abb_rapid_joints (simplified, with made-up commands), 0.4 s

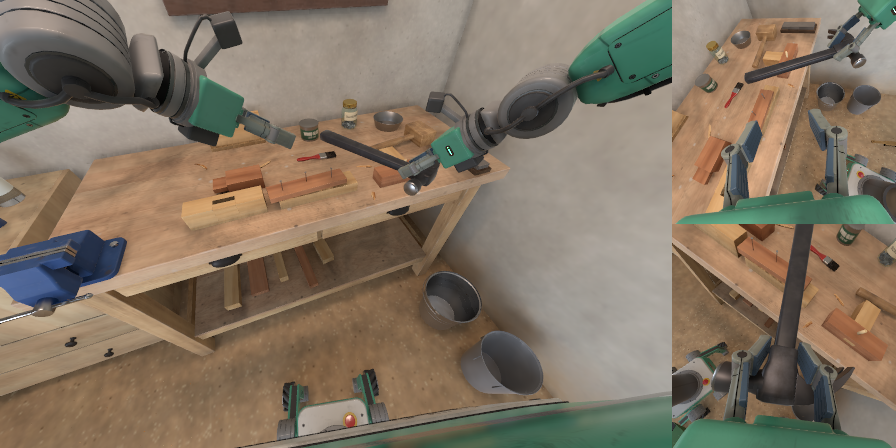R joints 153 25 12 127 131 -1 2, 500 -222 702, 49 41 -77, 64 -77 0, 33. L joints 92 39 107 123 72 62 38, 486 43 805, 48 -60 -63, -78 -62 0, 59. Torso joints 386. Base. Camera 122 -11 986, 65 -9 -76, -13 -99 0
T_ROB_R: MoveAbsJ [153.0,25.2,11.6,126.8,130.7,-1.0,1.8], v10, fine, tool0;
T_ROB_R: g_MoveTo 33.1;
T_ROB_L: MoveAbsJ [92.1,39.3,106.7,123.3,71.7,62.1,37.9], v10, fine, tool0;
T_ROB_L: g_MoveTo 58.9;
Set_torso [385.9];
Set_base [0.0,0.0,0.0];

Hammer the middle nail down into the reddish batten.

T_ROB_R: MoveAbsJ [153.4,25.3,11.5,127.0,130.6,-1.2,1.8], v10, fine, tool0;
T_ROB_R: g_MoveTo 23.4;
T_ROB_L: MoveAbsJ [90.7,39.9,108.3,123.4,72.8,63.1,35.9], v20, fine, tool0;
Set_base [0.0,-0.1,0.0];
